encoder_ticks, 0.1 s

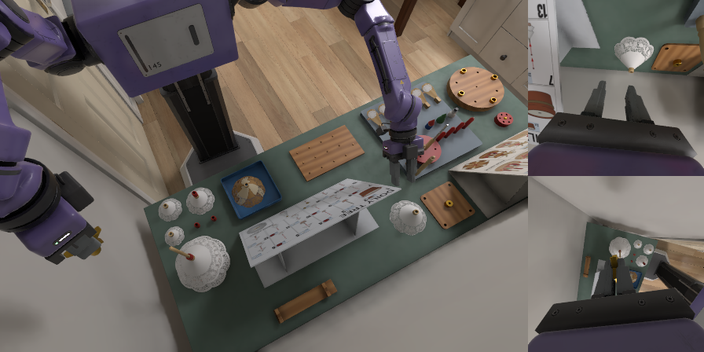R joints 143 -2 15 42 24 -123 -66, 600 -204 588, 9 -18 -98, -88 -47 0, 10. L joints 41 74 121 85 -89 -32 5, 611 473 158, 69 -13 -71, 18 98 -1, 36. Torso joints 815. Camera 768 14 973, -38 10 -92, 39 92 -6
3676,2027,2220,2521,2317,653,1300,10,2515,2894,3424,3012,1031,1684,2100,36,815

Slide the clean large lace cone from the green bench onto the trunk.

3677,2028,2219,2526,2314,658,1297,0,2545,2754,3425,2843,887,1678,2218,36,816
